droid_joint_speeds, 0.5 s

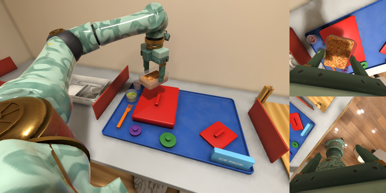R joints 138 40 -94 114 -95 119 -145, 383 -151 293, 0 0 -100, 0 -100 0, 110. L joints 105 70 -85 92 135 -123 65, 492 444 150, 1 -1 -100, 1 -100 1, 79. Torso joints 275. Base. Head 52 40. Camera 145 67 460, 48 60 -64, 78 -62 0

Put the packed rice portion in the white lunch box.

[0.00, 0.00, 0.00, 0.00, 0.00, 0.00, 0.00, 0.00, 0.00, 0.57, 0.04, 0.16, 0.01, -0.08, -0.02, 0.37, 0.000, 0.000, 0.000, 0.000, 0.00, 0.00]
